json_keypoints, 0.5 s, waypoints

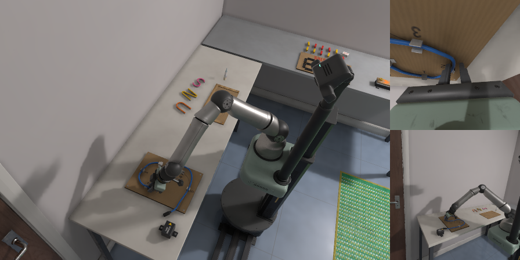R 516 468 30, 46 17 -87, -36 93 0, 21. Base. Camera 138 1029 1276, 20 -61 -76, -92 -39 7
{"arm": {"points": [460.5, 447.3, 134.8, 522.7, 448.6, 30.2, 508.3, 486.7, 30.0]}, "base": [0.0, 0.0, 0.000]}

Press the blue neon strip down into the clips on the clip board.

{"arm": {"points": [461.7, 445.5, 142.2, 523.4, 446.6, 37.3, 508.9, 484.9, 37.1]}, "base": [0.0, 0.1, 0.000]}
